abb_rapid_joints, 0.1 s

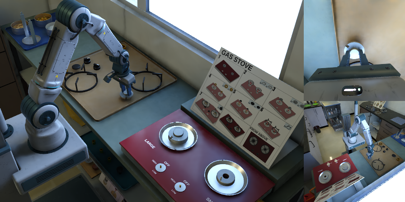R joints -3 27 8 123 -9 23 7, 501 75 43, 14 2 -99, -18 98 0, 28. Torso joints 454. Base. Camera -189 -1023 1114, 46 60 -66, 79 -61 0
MoveAbsJ [-3.0,26.9,7.9,122.7,-9.0,22.9,7.3], vmax, fine, tool0;
g_MoveTo 28.4;
Set_torso [453.9];
Set_base [0.0,0.0,0.0];

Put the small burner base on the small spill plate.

MoveAbsJ [0.7,23.2,9.0,122.4,-7.3,27.0,4.6], vmax, fine, tool0;
g_MoveTo 17.8;
